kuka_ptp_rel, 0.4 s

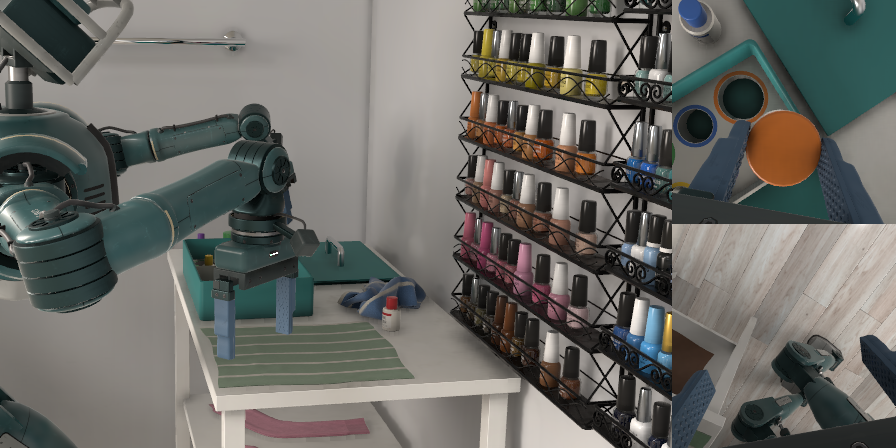R joints 93 84 -79 129 -80 101 -90, 319 -337 868, 0 0 -100, -70 -71 0, 110. L joints 59 73 -46 89 64 -93 56, 488 530 840, 24 24 -94, 72 -70 1, 50. Torso joints 235. Base. Camera 129 -1584 1273, 22 95 -20, 98 -22 2

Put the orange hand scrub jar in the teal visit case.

L: PTP_REL {A1 -5.07, A2 2.98, A3 -0.26, A4 -5.55, A5 0.44, A6 6.65, A7 -0.96}
L: GRIP(35.5)
